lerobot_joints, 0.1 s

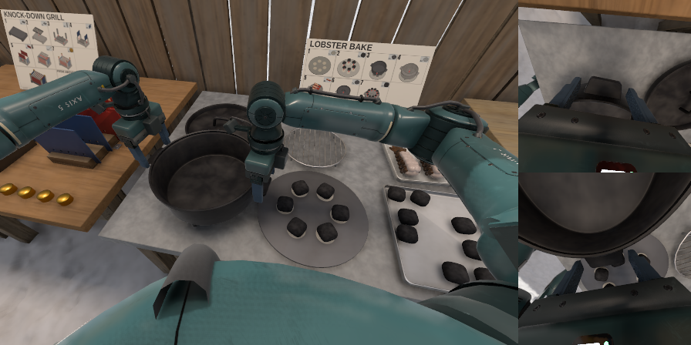R joints 71 34 -76 109 76 -98 16, 414 -112 120, 0 -1 -100, 83 -56 0, 82. L joints 84 22 -87 61 -95 88 -85, 588 146 124, 0 -1 -100, 82 -57 1, 82. Torso joints 321. Base. Camera 105 -19 526, 64 -16 -75, -25 -97 0
{"right_j1.pos": 71.2, "right_j2.pos": 34.4, "right_j3.pos": -76.5, "right_j4.pos": 109.0, "right_j5.pos": 76.3, "right_j6.pos": -97.8, "right_j7.pos": 15.6, "right_grip.pos": 74, "left_j1.pos": 83.7, "left_j2.pos": 21.5, "left_j3.pos": -86.8, "left_j4.pos": 61.4, "left_j5.pos": -95.4, "left_j6.pos": 87.5, "left_j7.pos": -84.7, "left_grip.pos": 75, "t1.pos": 320.7, "forward.pos": 0.0, "left.pos": 0.0, "turn_left.pos": 0.0}

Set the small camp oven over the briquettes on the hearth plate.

{"right_j1.pos": 69.1, "right_j2.pos": 34.3, "right_j3.pos": -77.8, "right_j4.pos": 108.3, "right_j5.pos": 73.7, "right_j6.pos": -95.7, "right_j7.pos": 15.1, "right_grip.pos": 74, "left_j1.pos": 81.8, "left_j2.pos": 21.6, "left_j3.pos": -87.5, "left_j4.pos": 61.4, "left_j5.pos": -96.5, "left_j6.pos": 85.1, "left_j7.pos": -84.7, "left_grip.pos": 75, "t1.pos": 320.7, "forward.pos": 0.0, "left.pos": 0.0, "turn_left.pos": 0.0}
